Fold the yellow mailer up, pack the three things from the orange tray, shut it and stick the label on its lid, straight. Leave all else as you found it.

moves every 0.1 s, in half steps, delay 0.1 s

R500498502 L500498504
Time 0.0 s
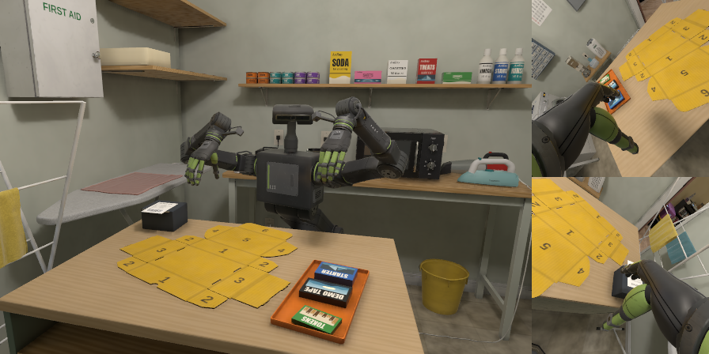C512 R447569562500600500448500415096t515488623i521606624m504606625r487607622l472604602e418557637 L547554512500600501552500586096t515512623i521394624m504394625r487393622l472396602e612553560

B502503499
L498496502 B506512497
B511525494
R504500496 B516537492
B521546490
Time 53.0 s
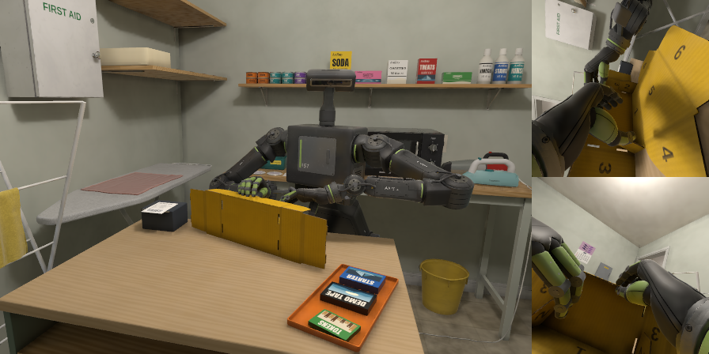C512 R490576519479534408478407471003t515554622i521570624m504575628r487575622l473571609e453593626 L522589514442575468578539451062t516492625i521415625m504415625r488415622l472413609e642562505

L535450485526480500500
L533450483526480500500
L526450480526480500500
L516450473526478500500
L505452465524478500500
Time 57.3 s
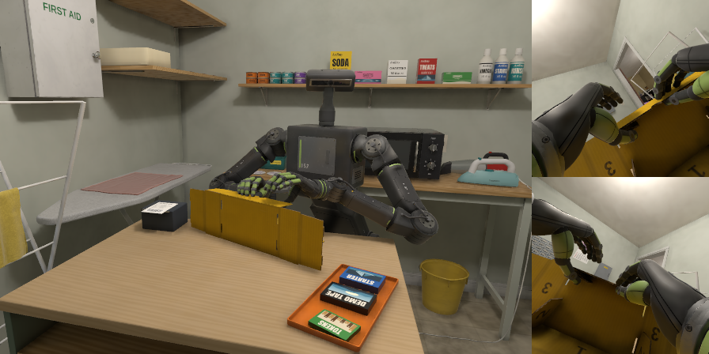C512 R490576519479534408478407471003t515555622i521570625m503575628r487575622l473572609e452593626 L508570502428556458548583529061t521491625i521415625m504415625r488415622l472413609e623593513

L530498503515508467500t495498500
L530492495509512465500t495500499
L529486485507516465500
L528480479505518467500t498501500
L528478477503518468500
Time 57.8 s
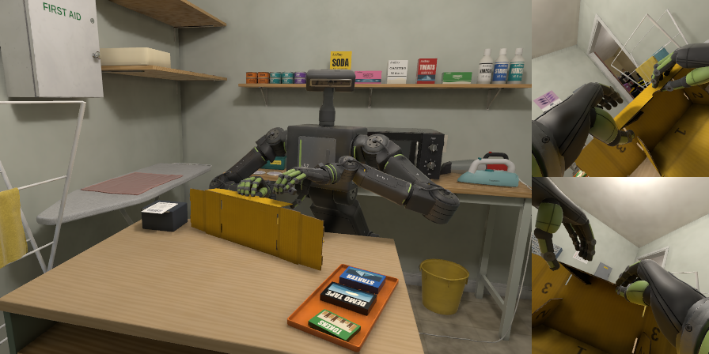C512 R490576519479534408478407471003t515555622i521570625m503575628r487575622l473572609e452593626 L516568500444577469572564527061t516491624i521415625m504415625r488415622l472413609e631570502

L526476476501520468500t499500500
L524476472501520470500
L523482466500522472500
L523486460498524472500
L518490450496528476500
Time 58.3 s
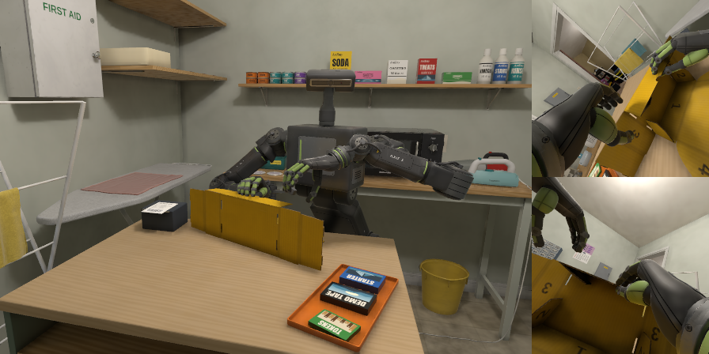C512 R490576519479534408478407471003t515555622i521570625m503575628r487575622l473572609e452593626 L524563491464591478592539508061t515491624i521415625m504415625r488415622l472413609e635554500

L513496443494532480500
L511500437492532483500
L510500435493532485500
L511500437493532485500
L511498437492532483500
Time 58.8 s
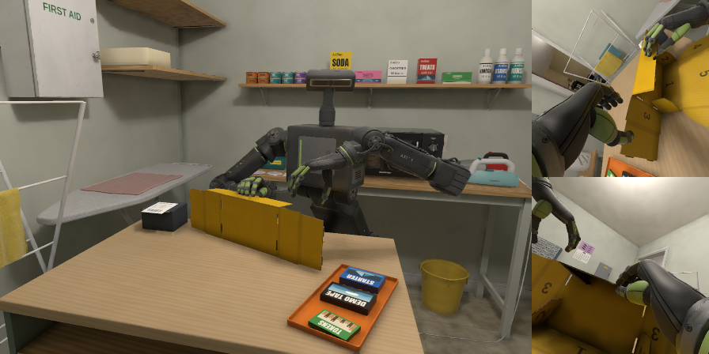C512 R490576519479534408478407471003t515555622i521570625m503575628r487575622l473572609e452593626 L528563474472594482595524478061t515491624i521415625m504415625r488415622l472413609e629552497

L510498435490532483500
L510500435490532483500
L511506437492532483500
L511514441494532482500
L508534457497526484500
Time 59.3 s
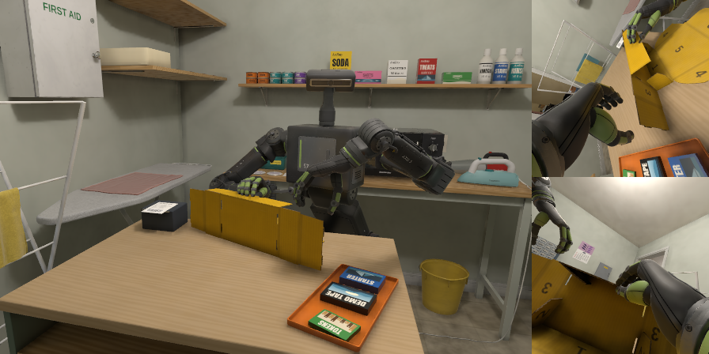C512 R490576519479534408478407471003t515555622i521570625m503575628r487575622l473572609e452593626 L531564459481597484587509451061t515491624i521415625m504415625r488415622l472413609e613549492

L506554471497520486500
L504564482499516486500
L503558490501512488500e482506500
L502536496
hold
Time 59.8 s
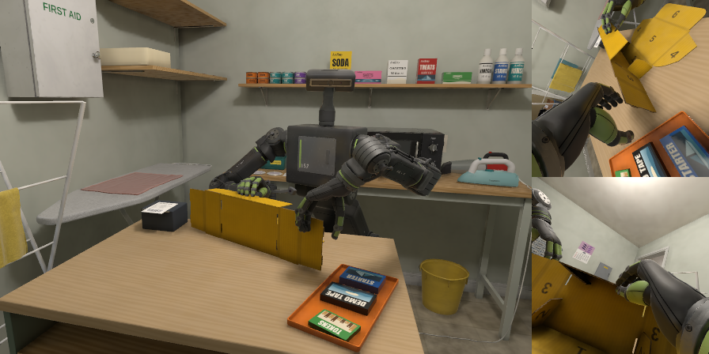C512 R490576519479534408478407471003t515555622i521570625m503575628r487575622l473572609e452593626 L533578454489598486580500440061t515491624i521415625m504415625r488415622l472413609e607550492

hold
hold
L498498500
hold
hold
L500498502
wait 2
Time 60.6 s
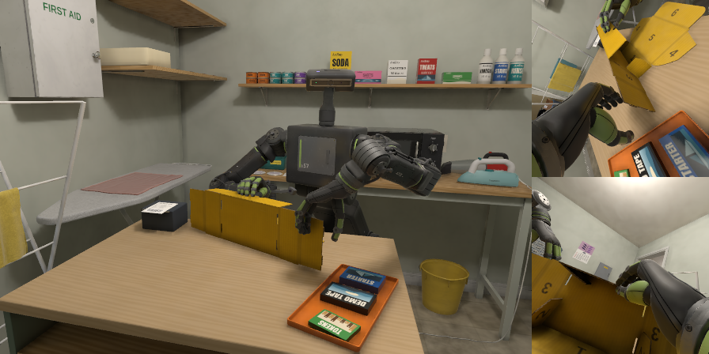C512 R490576519479534408478407471003t515555622i521570625m503575628r487575622l473572609e452593626 L533578454489598485580500440061t515491624i521415625m504415625r488415622l472413609e607551492

hold
R500518496511498491500
R502514496515498489500
R502510496515500489500
R502508498513498489500
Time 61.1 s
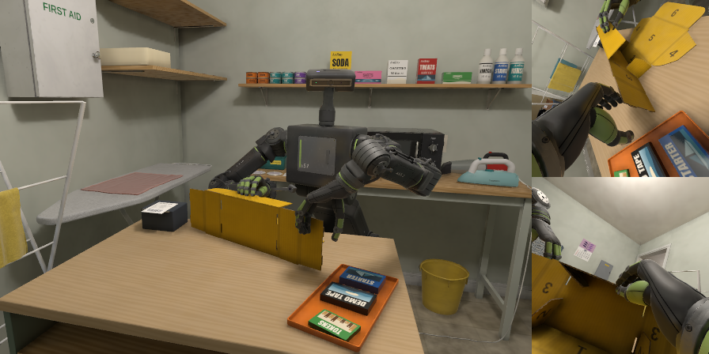C512 R490575519480539410475409466003t515555622i521570624m503575628r487575622l473572609e452592625 L533578454489598485580500440061t515491624i521415625m504415625r488415622l472413609e607551492

R502510498511498489500
hold
hold
hold
hold
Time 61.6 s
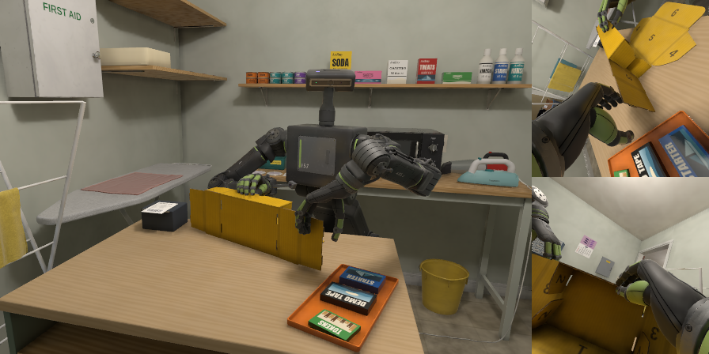C512 R490574519481541411473410465002t515555622i521570624m503575628r487575622l473572609e452592624 L533578454489598485580500440061t515491624i521415625m504415625r488415622l472413609e607551492

hold
hold
L512500527498504500500t500499500r500504500l500504500
L527502554498510502500t500491500i500505500m500502500
L538502563496510504500t500496500i500504500m500504500r500503500
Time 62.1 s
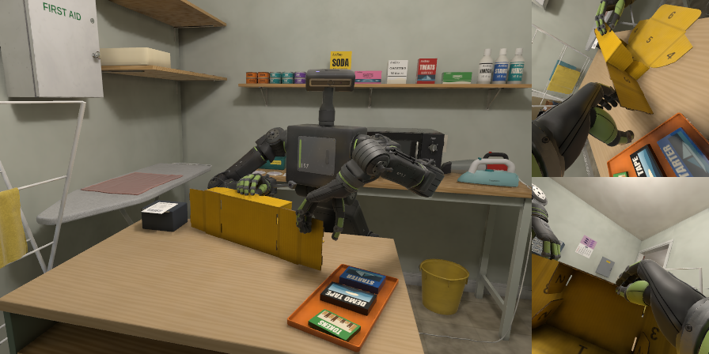C512 R490574519481541411473410465002t515555622i521570624m503575628r487575622l473572609e452592624 L535578460488598485578500437058t515489624i521416625m504415625r488418622l473416609e613552493

L535502561496510504500t500489499i500506500
L528504564495514506500t501478496i500512498m500507499
L516506569491518509500t500503500i501499500m500501500
R500518496 L506508572487518513500
L500510570485518515500i501490501
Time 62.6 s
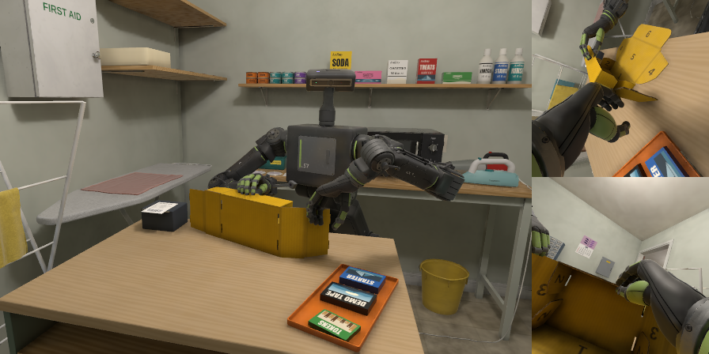C512 R490574519481540410473410465002t515555622i521570624m503574628r487575622l473571609e452592624 L541579477478595479569500428045t515482624i521422625m504421625r488418622l472417609e629556497

L492512569483516517500m501497501e542502518
L484512568484514519500i500499500
L486514567482514522500i500501500
L490514565480512524500i500502500
L491514563480508528500
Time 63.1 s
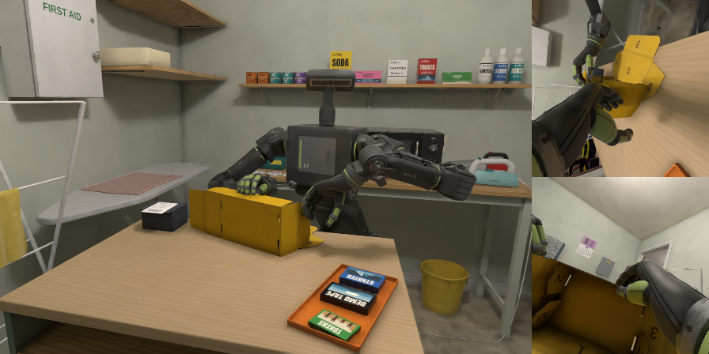C512 R490574519481540410474410465002t515555622i521570624m503574628r487575622l473572609e452592624 L538583497455583467559499419054t515487624i521419625m504419626r488419622l472417609e641557503

L489516557480506528500
L478520542482504526500
L464522529484500521500m500501500
L458524520486496519500r500498500
L453524512487492517500
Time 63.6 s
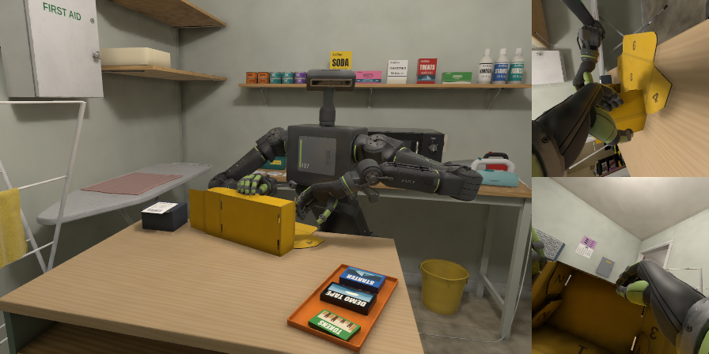C512 R490574519481541411474410465002t515555622i521570624m503574628r487575622l473572609e452592624 L531587505439566456559499419054t515488624i521419625m504419626r488419622l473420609e646560507

L452526506489490515500l499497500
L452526500489488513500l499497500
L453524490491488511500r499497500
L456522480493486509500r499496500
L461522469494484505500l500501500
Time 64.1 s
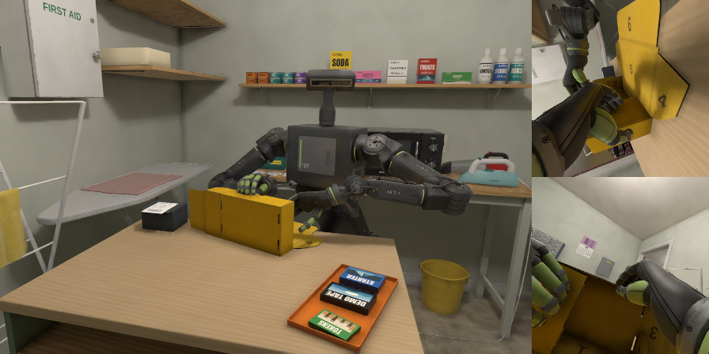C512 R490574519481541410474410465002t515555622i521570624m503574628r487575622l473572609e452592624 L519594504437554444567500426053t515488624i521419625m504419626r487418621l472416609e638571506

L469522463494484505500r500498501
L478522458494486505500r500500501
L484524457494486501500
L485522461490484495500r500503500
L485516467485484489500m499501500r500503500
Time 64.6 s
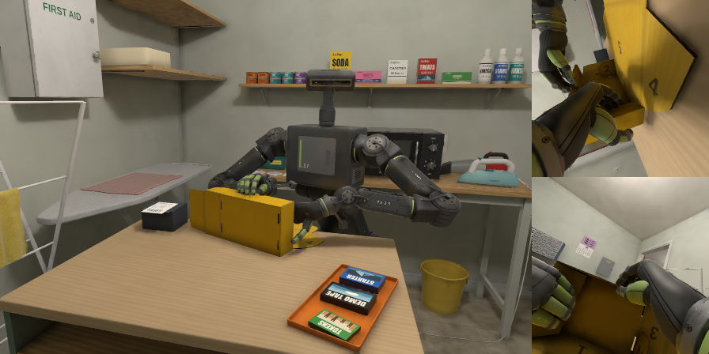C512 R490574519481541410474410465002t515555622i521570624m503574628r487575622l473572609e452592624 L513599494445549433576497435054t515488624i521419625m505418626r487416622l472417609e631580507

L490508481r500503500
L495502492r500503500
L500500498500498500500m500501499
hold
hold
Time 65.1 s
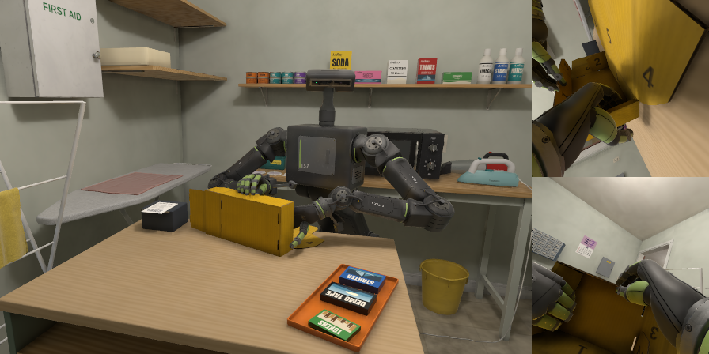C512 R490574519482541410474410465002t515555622i521570624m503574628r487575622l473572609e452592624 L512601491450548428579491439054t515488624i521419625m504418625r487418622l472417609e628582507

Lt500495500i500505500m500501500r500501500l500505500
Lm500500501
Lt500495500i500505500r500500499l500505500
Lt500496500i500499500r500500499l500505500
Lt500496500i500499500r501500500l500505500
Lr500500501l501500500
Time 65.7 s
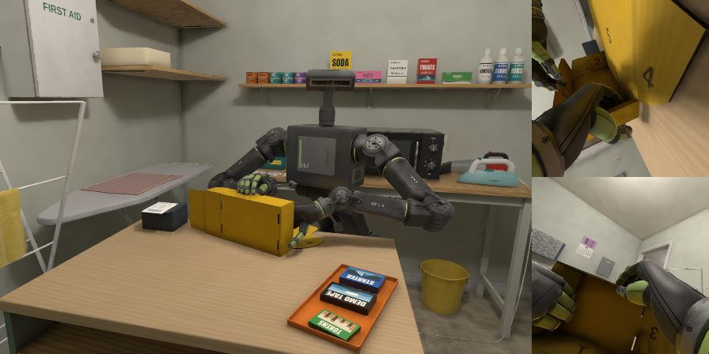C512 R490574519482541410474410465002t515555622i521570624m503574628r487575622l473572609e452592624 L512601491450548428579491439046t515481624i521421626m504418626r488418621l472423609e628582507

Lt500497500l500499500
Lt500497500
Lt500497500
Lt500501500i500501500m500501500
Lt500493498i500505499m500503499r500501500l500501500
Lt501482495i499511498m500507498r500503499
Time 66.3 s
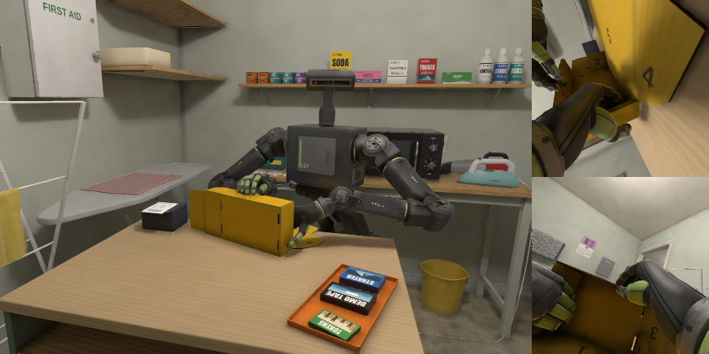C512 R490574519482541410474410465002t515555622i521570624m504574628r487575622l473572609e452592624 L512601491450548428579491439039t515475623i521422625m504419625r488418622l472422609e628582507

Lt502476493i499514498m500508498r500504499l500502500
Lt501486496i499510499m500505499
Lt501487496i500511498m500506499r500503500
Lt501487496i500511498m500505500r500503500l500502500
L500500502t501485496i500512498m500506500r500503500
L502500500t501483494i500513497r500503500l500502500
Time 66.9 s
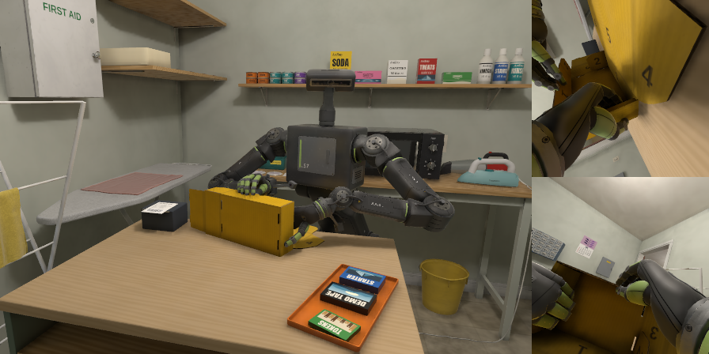C512 R490574519481540410474410465002t515555622i521570624m503574628r487575622l473572609e452592624 L512601491450548428579491439023t516465622i521429625m504427625r488423621l473425609e628582507

L502500500t502481493i500513497m500506499r500503500l500502500
L502500500t502480492i500515496m500507498r500503500
L504500502t502479491r500503500l500502500
L504500502t502478491i499516496m501508498r500503500l500502500
L504500500t503478491i499517496r500503500
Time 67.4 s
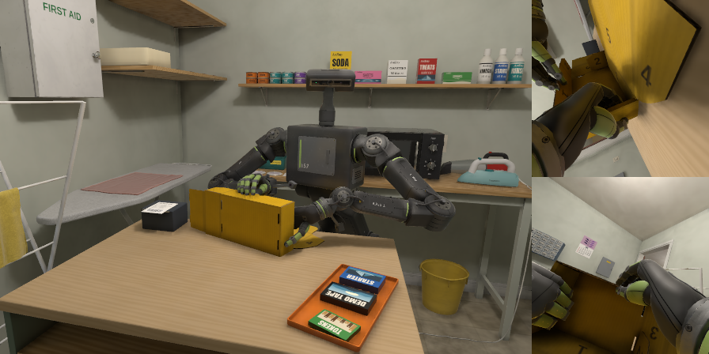C512 R490574519482540410474410465002t515555622i521570624m504574628r487575622l473572609e452592624 L513601491450548428579492439020t515463622i521430625m504428625r488427621l473428609e629582507

Lt503477490i499518495m501509498r500503500l500502500
Lt503476490i500518495m500509498r500503500
Lr500503500l500502500
Lt503477489i499517495m500507498r500503500l500502500
hold
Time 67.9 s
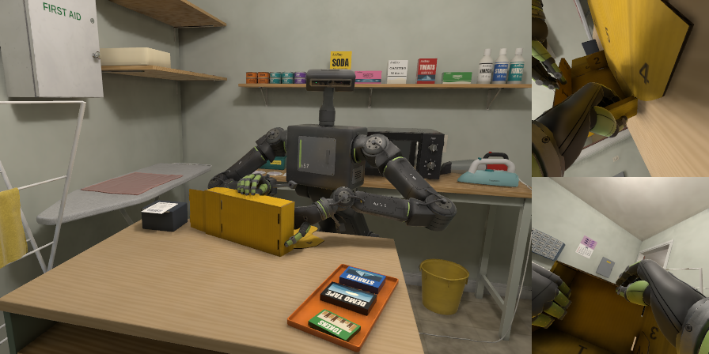C512 R490574519481540410474410465002t515555622i521570624m503574628r487575622l473572609e452592624 L514601490450548428579491440009t515459621i521435625m504434624r488432621l473430609e630582507

L501498506t504477489i499516495m500505498r500503499l500502500
L501498506r500503499
L502498504m500503499l500502500
L502498504t504478489i500514495m500504499
Rt504519490r500496499l501498500 L502498504r500501500l500502500
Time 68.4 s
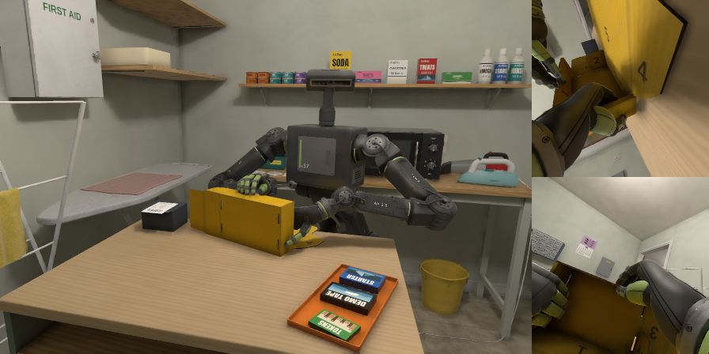C512 R490574519481540410474410465002t515555622i521570624m504574628r487575622l473572609e452592624 L514601490450548428579491440004t515457621i521437624m504437623r488435620l473432609e630581507

Li499515495
Ll500502500
Li499516495m500505499r500501500
hold
L500504502500502500500
L500510502500504500500t504477489i500517494m501505498r500501500l500502500
L500514502500504500500
L498518500500504498500
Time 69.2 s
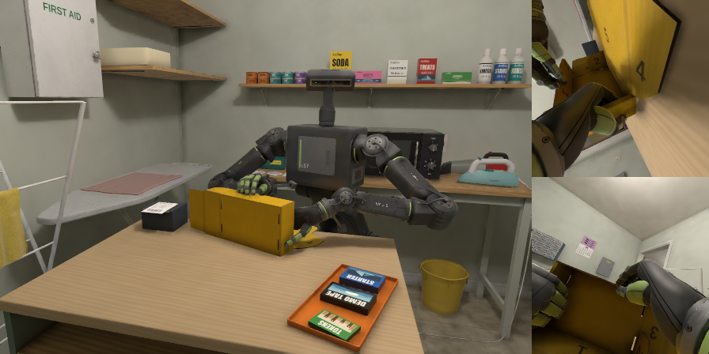C512 R490574519482540410473410465002t515555622i521570624m504574628r487575622l473572609e452592624 L514601490448546428578492438004t514457622i520438625m504438623r488437620l473436609e631581507

hold
Lt506476488m500505498r500501500l500502500
L498516500
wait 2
R500514496506500495500t503512494i500497499m500487497r500498500l500499500 Lr500501500l500501500
R500512496t500502499i500499500m500497500r500499500l500499500 L498518500
R500510498504500498500t500498500i500502500m500502500r500502500l500502500
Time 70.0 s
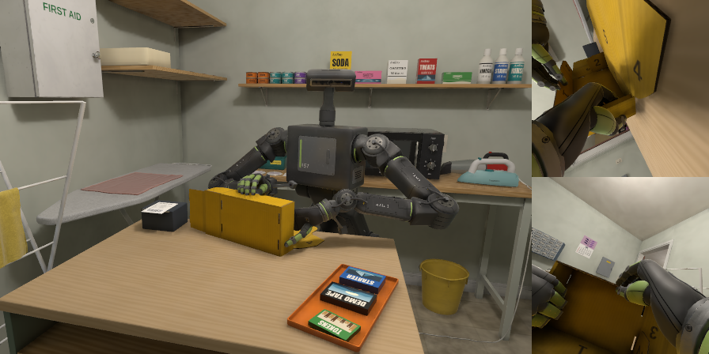C512 R490574519481541411473410465003t515554622i521570624m503575628r487576622l473572610e452592624 L514601490447546429577491437004t514457622i520438625m504439623r488439620l473439609e631581507

R498506498t500496499i500504500m500504499r500504500l500504500
R498502498502500498500t500488500i500508501m500506499r500507500l500506500
R498498498t500469501i500521500m501511498r501518499l499517499
R498498500500500500500t500462503i500528500m501519497r501520499l497522496
R496494500t500468502i500520499m501516497l500517496 Lt508476488r500501500l500501500
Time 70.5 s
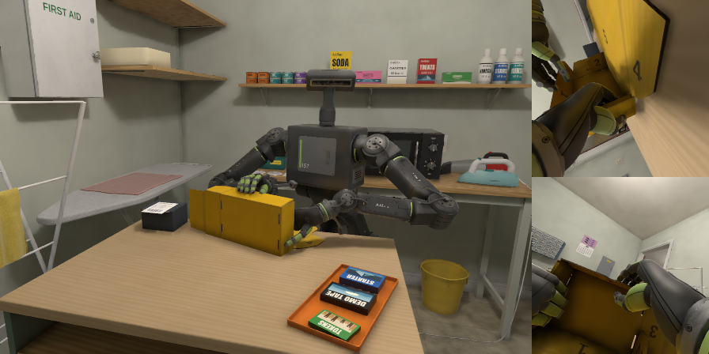C512 R491574519482541411473411464047t515528623i521592626m504588626r488593622l471590609e452592625 L514601490447546429577492437004t514457622i520438625m504439623r488439620l473440609e631581507

R493484507504502496500i500504500m500504499r500503500l501505498
R487472511511504491500t500492500i500493500m500493500r500495500l502496502e483476491
R483468516517502490500i500490501m500489501r500491500l501492503
R479466518519500492500i500490500m500492500r500491500l500493502
R472462521524498494500i500491500r500492500
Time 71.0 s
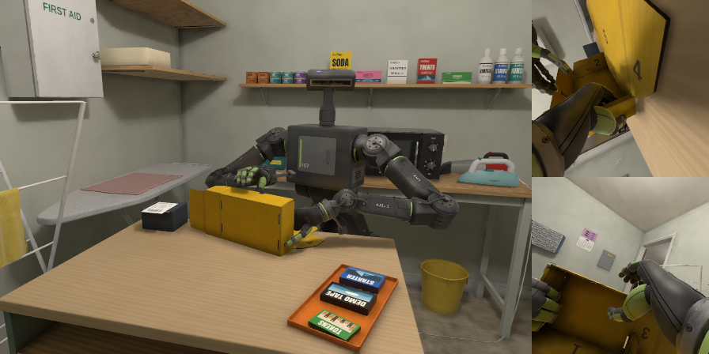C512 R487567524484554417467418453063t515510624i521588626m504586625r488589621l473589609e447585624 L514601490447546429577492437004t514457622i520438625m504439623r488439620l473440609e631580507

R462460521528494496500l500498500
R456462524530490495500l500499500
R454464524530488497500
R452464522532486499500
R449468516532486499500
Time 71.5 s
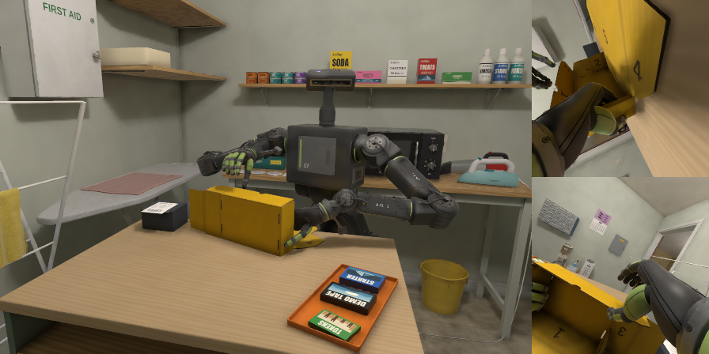C512 R475558530492575434472435429060t515509624i521584625m504585625r488586621l473587609e437564633 L514601490447546429577491437004t514457622i520438625m504439623r488439620l473440609e631580507

R446478505526488498500
R443490493520488498500
R442498483516488501500e496468518
R448504478512490501500e497478508
R469504485506494501500 Lt505475488r500501500l500499500
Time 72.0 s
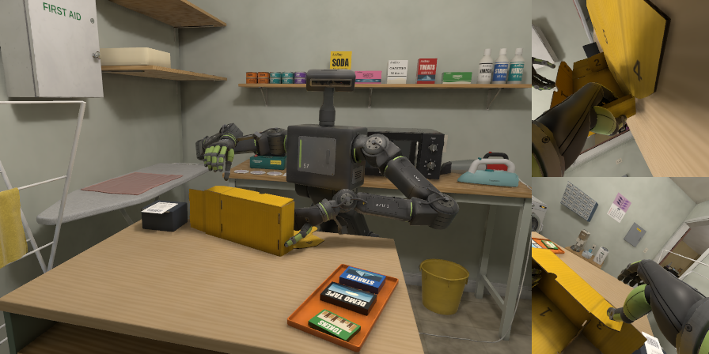C512 R462556528498585447480448417060t515509624i521584625m504585625r488586621l473587609e435553639 L514601490447546429577491437004t514457622i520438625m504439623r488439620l473440609e631581507

hold
L498516500
R498500500
R496504500498500500500
R492522505492502501500
R491542511484504501500
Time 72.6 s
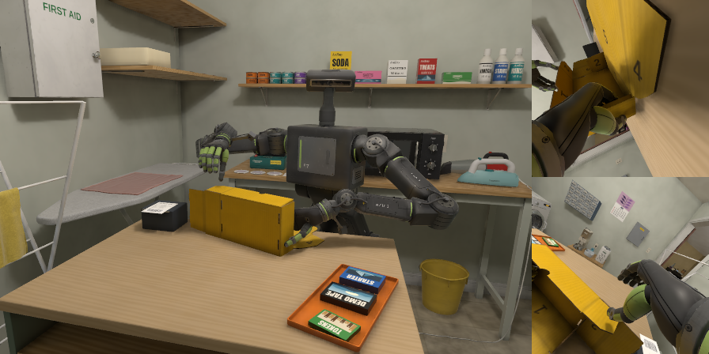C512 R461558528497583445481445419060t515509624i521584625m504585625r488586621l473587609e435554641 L514601490447546429577491437004t514457622i520438625m504439623r488440620l473440609e631581507

R497552512478504502500
R505552508478504504500
R516550501478506504500t500499500 L498516500
R526546494478508504500
R535536485478506506500t500498500
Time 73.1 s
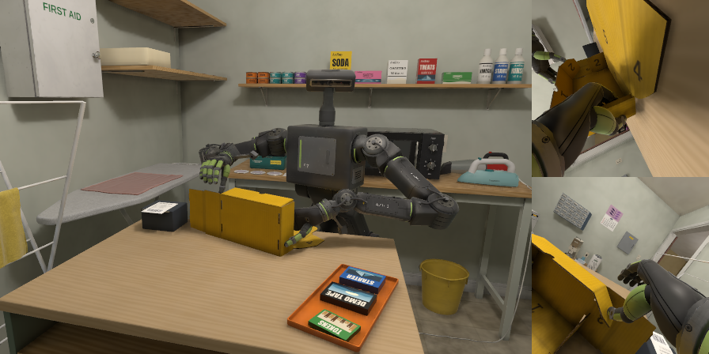C512 R463571529491570429479429433060t515510624i521584625m504585625r488586621l473587609e439569648 L514601490447546429577491437004t514457622i520438625m504439623r488440620l473440609e631581507

R542526478481504508500
R544514476482506506500t501498500
R542502474484506505500e526554456
R538488473488504505500e518532452
R534476473e510518451
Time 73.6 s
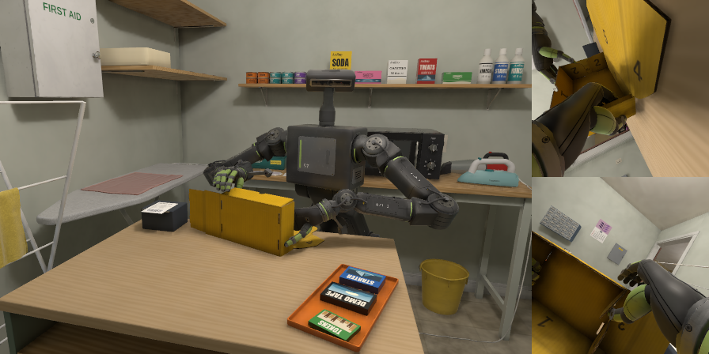C512 R473573523484558420480419444061t514508624i521584625m504585625r488586621l473587609e445584637 L514601490447546429577491437004t514457622i520438625m504439623r488440620l473440609e631580507

R526466478496500500500t502499501e504504451
R519460482t502500501
R509472489
R502490498502500500500t502502500
R499506516516498499500t501503500
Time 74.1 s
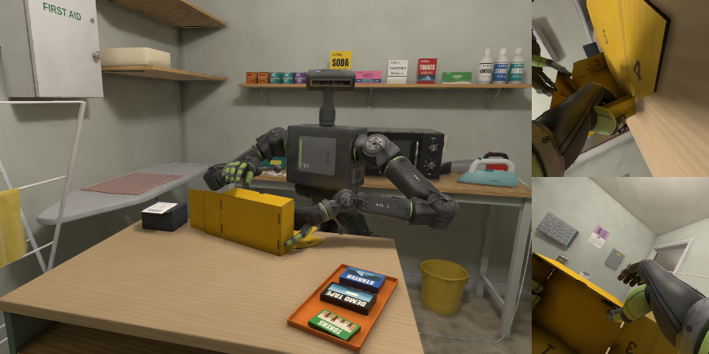C512 R479566519484557419481418446064t515506625i521584625m504585625r488586621l473587609e445584629 L514601490447546429577492437004t514457622i520438625m504439623r488440620l473440609e631580507

R501512534528494496500t501503500
R495506539532490499500
R485494535533486505500t500502500
R475484530533482509500
R470478527531480509500t499500499
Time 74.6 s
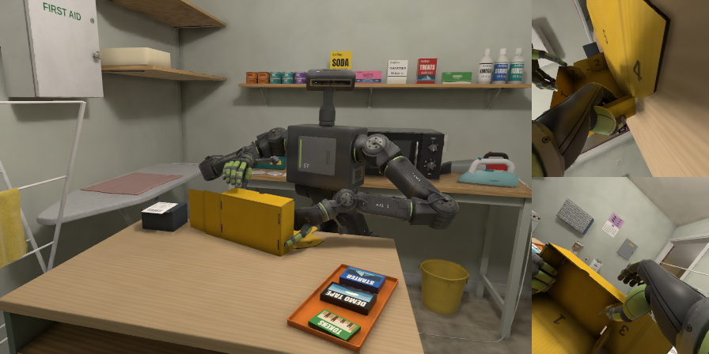C512 R477566529489577437490436424060t516509625i521584625m504585625r488586621l473587609e438567635 L514601490447546429577491437004t514457622i520438625m504439623r488440620l473440609e631580507

R466474525529478510500
R464476523529476512500t499499500
R462478519527476512500
R457484514523474512500
R446492507521472510500
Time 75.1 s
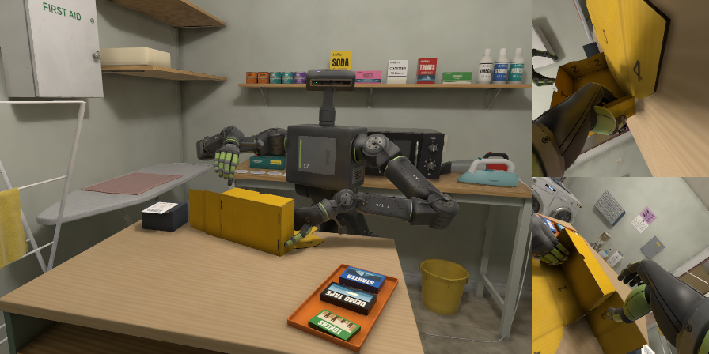C512 R467561535491589456515458411061t515509625i521584625m504585625r488586621l473587609e435551643 L514601490447546429577491437004t514457622i520438625m504439623r488440620l473440609e631580507

R440496499517468511500
R435500494515466513500
R433502492515466513500
R433502492513468513500
R433504494513468513500
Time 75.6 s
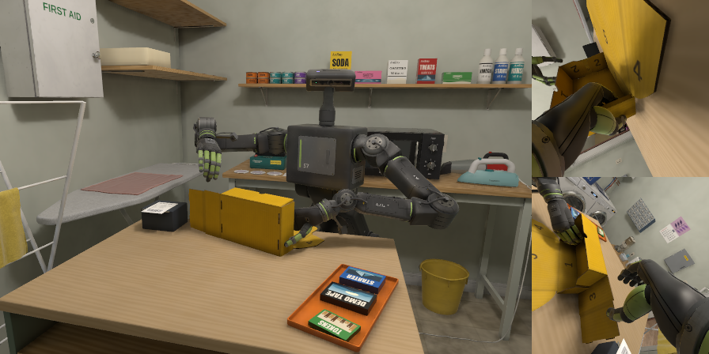C512 R451561535492594467542473413061t515509625i521584625m504585625r488586621l473587609e434549639 L514601490447546429577491437004t514457622i520438625m504439623r488440620l473440609e631580507

R433504494513466513500
R433504492513466513500
R435508492515468513500
R439516493515468511500
R453534496515472509500
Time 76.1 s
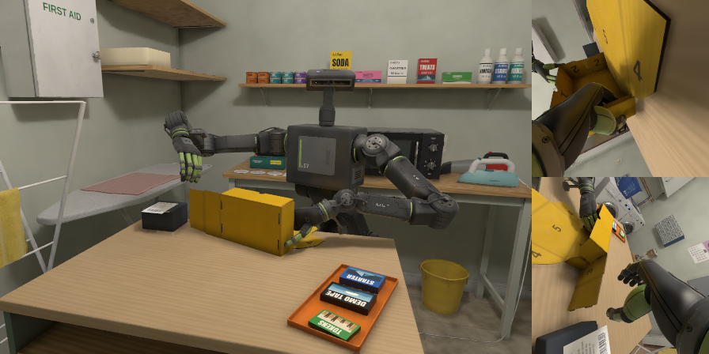C512 R432563533490597477571491431061t515509625i521584625m504585625r488586621l473587609e435547625 L514601490447546429577491437004t514457622i520438625m504439623r488440620l473440609e631580507

R468554499515478507500
R480564500512484503500
R488562499510488501500e505508484 Lt507475487m500505499r500502500l500501500
R494538501506494501500e501502492
R498510500e500500498 Lt505475487
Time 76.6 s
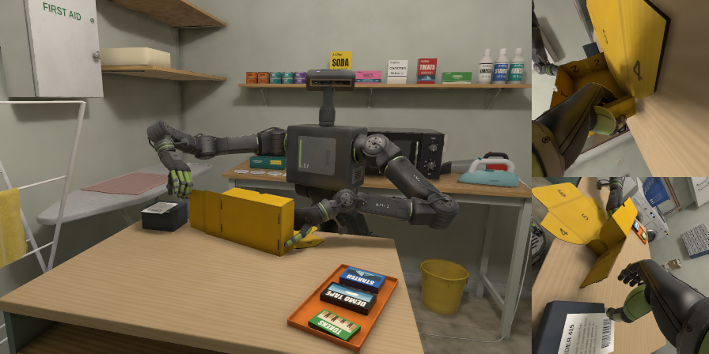C512 R427578533490599486581499441061t515509625i521584625m504585625r488586621l473587609e436548618 L514601490447546429577491437004t514457622i520438625m504439624r488440621l473440609e632580507

Re500502502
L498516500502500498500
R500500500
hold
hold
hold
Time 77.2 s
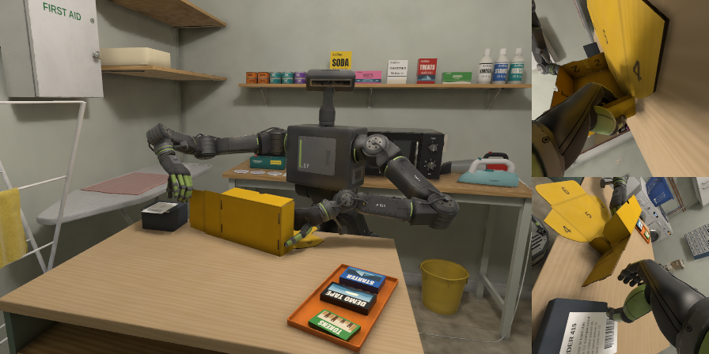C512 R427578533490599486581500441061t515509625i521584625m504585625r488586621l473587609e436549618 L514601490447546429577492437004t514457622i520438625m504439624r488440621l473440609e632580507

R498500500
hold
R498500498
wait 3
R515500513500496502500t500502500i500498500r500496500l500496500 L496516502502488496500
R532500525498492502500t500512499i500494500m500497500 L494516503502474496500
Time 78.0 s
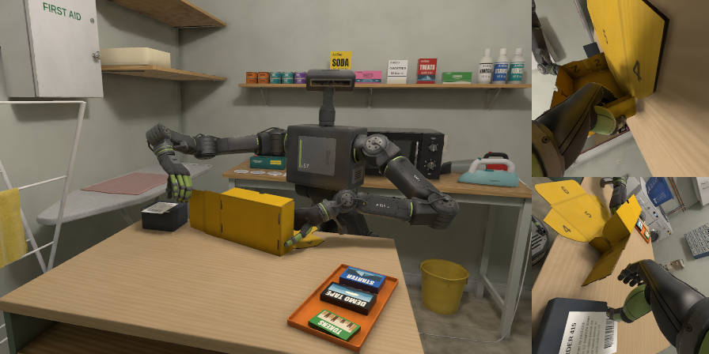C512 R427578533490599486581500441061t515509625i521584625m504585625r488585621l473587609e436549619 L514601490447546428578492438004t514457622i520438625m504439624r488440621l473440609e631582508

R535500533496492502500t500504500i500498500m500499500 L494516503502466496500
R531502533496492502500t501514499i500492500m500495500 L494516501502466496500
R531502531496492502500t500497500i500501500m500497500 L496516498502472498500
R535502529496490502500i500501500m500498500 L498514498502478498500
R540504523494488503500i500504500
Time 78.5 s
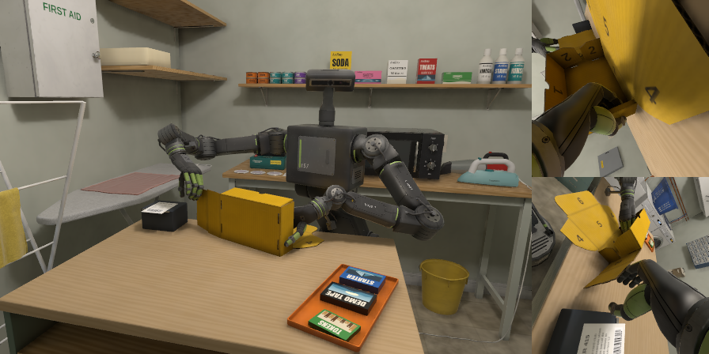C512 R436578542488598482585500448047t516518624i521579625m504581625r488582621l473583609e435552630 L514601491467546417591492460005t512459623i520440624m504439624r488439621l473440609e622594513

R544504518490486505500 Li500513495m500504498l500499500
R544504518490484505500 Lt507472486m500504499
R542504516490486505500i501501500 L504514496502502496500
R527504510494492503500i501501500
hold
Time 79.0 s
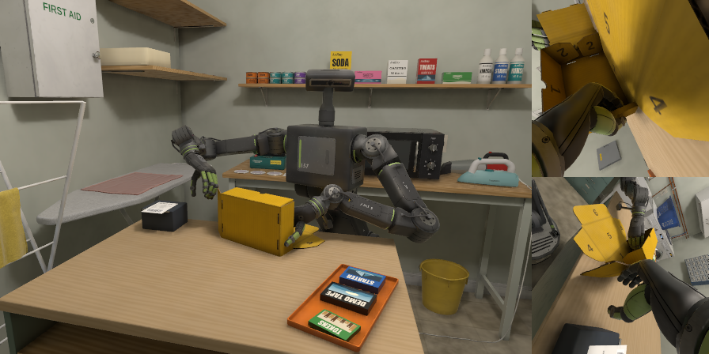C512 R447579547487595472591500459053t515513624i521581625m504581625r488582621l473583609e435554638 L514601491469546417592491461005t512459623i521440624m504439624r488439621l473440609e622594513

L502514496504498498500
hold
Lt508471485i500512496l500501500
hold
R510502499494496505500
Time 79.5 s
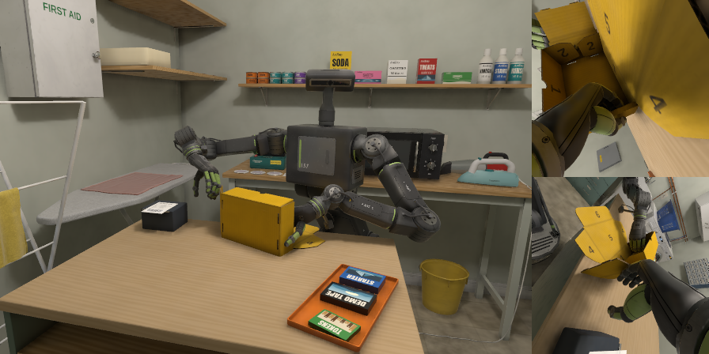C512 R447579547488595472591500459053t515513624i521582625m504581625r488582621l473583609e435554638 L513601491468546417592492461005t512460623i521440624m504439624r488439621l472440609e622594513

R526508502485492507500 L504514496502500496500
R541512507479490510500i500499500 L504514496502504496500
R545516508477488510500m500500501e504502544 L504514496502506498500
R547514508477486508500e505504540 L504514496502506498500
R547514506477488508500e507510536 L504514496502508498500
